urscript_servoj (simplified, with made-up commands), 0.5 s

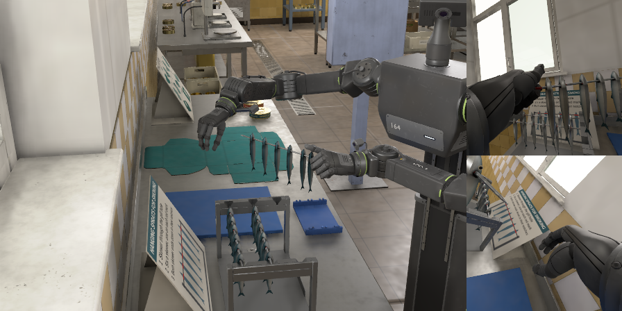R joints 36 71 -28 104 68 -47 10, 577 -360 257, 33 9 -94, 91 25 34, 29, tips 12 19 105, 20 60 105, 6 60 105, -9 34 55, -18 33 50. L joints 66 36 -88 127 -23 -65 122, 508 -34 279, 58 -65 -49, -73 -15 -67, 0, tips 46 -84 66, 19 -39 47, 4 -38 45, -10 -35 39, -25 -36 38. Torso joints 826. Base. Camera 1448 952 890, -54 -75 -39, -80 59 -2
right: servoj([0.6355, 1.2359, -0.4821, 1.8176, 1.1940, -0.8189, 0.1762])
right: rq_move(163)
right: set_thumb([0.012, 0.019, 0.105])
right: set_index([0.020, 0.060, 0.105])
right: set_middle([0.006, 0.060, 0.105])
right: set_ring([-0.009, 0.034, 0.055])
right: set_little([-0.018, 0.033, 0.050])
left: servoj([1.1461, 0.6330, -1.5389, 2.2185, -0.4051, -1.1291, 2.1354])
left: rq_move(255)
left: set_thumb([0.046, -0.084, 0.066])
left: set_index([0.019, -0.039, 0.047])
left: set_middle([0.004, -0.038, 0.045])
left: set_ring([-0.010, -0.035, 0.039])
left: set_little([-0.025, -0.036, 0.038])
set_torso([0.826])
set_base([0.000, 0.000, 0.0000])

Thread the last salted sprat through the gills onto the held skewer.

right: servoj([0.6487, 1.2218, -0.4877, 1.8240, 1.1730, -0.8363, 0.1910])
right: rq_move(162)
right: set_thumb([0.012, 0.019, 0.104])
right: set_middle([0.006, 0.061, 0.105])
left: servoj([1.1426, 0.6518, -1.5359, 2.2217, -0.4105, -1.1141, 2.1487])
left: set_thumb([0.046, -0.084, 0.065])
left: set_index([0.020, -0.041, 0.046])
left: set_middle([0.004, -0.040, 0.044])
left: set_ring([-0.010, -0.036, 0.039])
left: set_little([-0.025, -0.037, 0.038])
set_base([0.010, 0.031, -0.0530])
